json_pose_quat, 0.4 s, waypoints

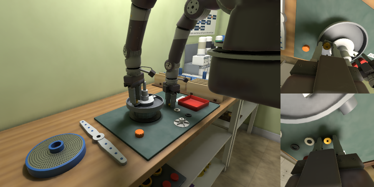R 473 -165 892, 0 0 -100, 96 -27 0, 36. L 509 65 981, 0 -3 -100, 22 -98 3, 33. Base. Camera -6 497 1266, 69 -62 -36, -68 -74 -3
{"right": {"position": [0.473, -0.165, 0.892], "rotation": [0.001, -0.796, -0.605, -0.001], "gripper": 0.036}, "left": {"position": [0.509, 0.065, 0.981], "rotation": [0.015, 0.994, 0.110, -0.001], "gripper": 0.033}, "base": [0.000, 0.000, 0.000]}

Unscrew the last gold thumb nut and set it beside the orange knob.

{"left": {"rotation": [0.013, 0.950, -0.312, 0.003], "gripper": 0.015}}
